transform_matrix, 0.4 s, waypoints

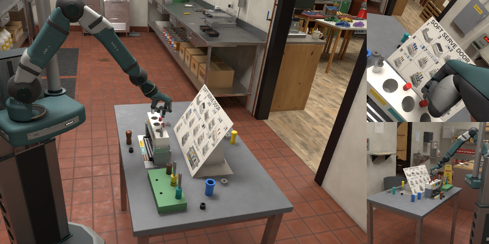R 296 487 1042, 0 1 -100, 46 89 1, 0, tips 21 44 80, 17 51 126, 6 44 74. Base. Camera 1157 -431 1714, -55 68 -49, 75 65 7
matrix: -0.886 0.464 0.005 0.296 0.464 0.886 0.014 0.487 0.002 0.015 -1.000 1.042; gripper: 0.000; thumb: 0.021 0.044 0.080; index: 0.017 0.051 0.126; middle: 0.006 0.044 0.074
base: 0.000 0.000 0.000

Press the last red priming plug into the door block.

matrix: -0.861 0.509 0.004 0.322 0.509 0.861 0.008 0.470 0.001 0.009 -1.000 1.028; index: 0.017 0.048 0.125
